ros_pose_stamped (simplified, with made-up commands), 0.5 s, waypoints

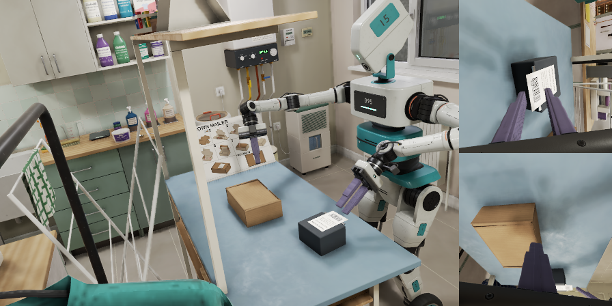R 651 -122 158, 15 55 -82, -96 27 0, 0. L 528 330 100, 81 10 -58, 57 7 82, 34. Base. Camera 1174 1246 773, -26 -90 -36, -93 33 -15
right_pose: {position: {x: 0.6511, y: -0.1220, z: 0.1579}, orientation: {x: -0.578, y: 0.759, z: 0.182, w: 0.239}}
right_gripper: {position: 0.0000}
left_pose: {position: {x: 0.5280, y: 0.3296, z: 0.1004}, orientation: {x: 0.588, y: 0.666, z: 0.344, w: 0.304}}
left_gripper: {position: 0.0343}
base: {forward: 0.0000, left: 0.0000, turn_left: 0.000}

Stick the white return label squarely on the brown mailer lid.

right_pose: {position: {x: 0.6512, y: -0.1221, z: 0.1577}, orientation: {x: -0.578, y: 0.759, z: 0.183, w: 0.239}}
right_gripper: {position: 0.0005}
left_pose: {position: {x: 0.5500, y: 0.3316, z: 0.0866}, orientation: {x: 0.586, y: 0.665, z: 0.346, w: 0.307}}
left_gripper: {position: 0.0003}
base: {forward: 0.0002, left: 0.0000, turn_left: 0.000}
